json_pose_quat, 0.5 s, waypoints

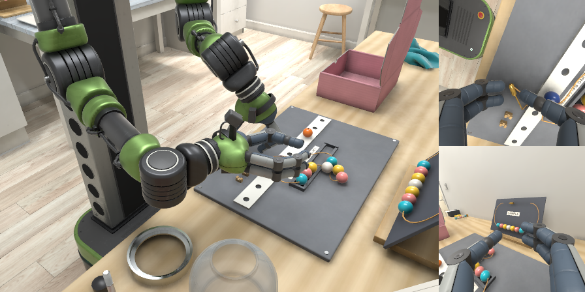R 634 -136 150, 81 59 0, 59 -81 0, 30, tips 0 -24 146, 12 23 147, -12 23 147. L 483 -29 21, 0 0 -100, 94 34 0, 20, tips 0 19 129, 12 -18 131, -12 -18 130. Base. Camera 824 -615 523, -49 65 -59, 80 60 0
{"right": {"position": [0.634, -0.136, 0.150], "rotation": [0.220, -0.674, -0.219, -0.670], "gripper": 0.030, "thumb": [0.000, -0.024, 0.146], "index": [0.012, 0.023, 0.147], "middle": [-0.012, 0.023, 0.147]}, "left": {"position": [0.483, -0.029, 0.021], "rotation": [0.000, 0.576, 0.818, -0.001], "gripper": 0.020, "thumb": [0.000, 0.019, 0.129], "index": [0.012, -0.018, 0.131], "middle": [-0.012, -0.018, 0.130]}, "base": [0.000, 0.000, 0.000]}

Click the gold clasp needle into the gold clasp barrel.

{"right": {"thumb": [0.000, -0.024, 0.145]}, "left": {"position": [0.483, -0.028, 0.006], "rotation": [0.001, 0.579, 0.816, 0.003], "index": [0.012, -0.018, 0.130]}}
